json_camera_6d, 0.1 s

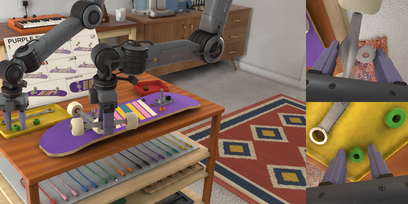R -497 86 1363, -5 91 41, 100 1 9, 39. L -140 69 1114, -4 92 40, 32 39 -86, 64. Base. Camera 1411, 4 -91 -40
{"right": {"position": [-0.497, 0.086, 1.363], "rotation": [-0.077, -0.409, 0.909, 0.996, 0.011, 0.089], "gripper": 0.039}, "left": {"position": [-0.140, 0.069, 1.114], "rotation": [0.947, -0.089, 0.310, 0.319, 0.393, -0.862], "gripper": 0.064}, "base": [0.000, 0.000, 0.000]}

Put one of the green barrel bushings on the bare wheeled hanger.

{"right": {"position": [-0.497, 0.087, 1.362], "rotation": [-0.077, -0.408, 0.910, 0.996, 0.011, 0.089], "gripper": 0.003}, "left": {"position": [-0.141, 0.067, 1.113], "rotation": [0.946, -0.090, 0.310, 0.320, 0.394, -0.862], "gripper": 0.054}, "base": [0.000, 0.000, 0.000]}
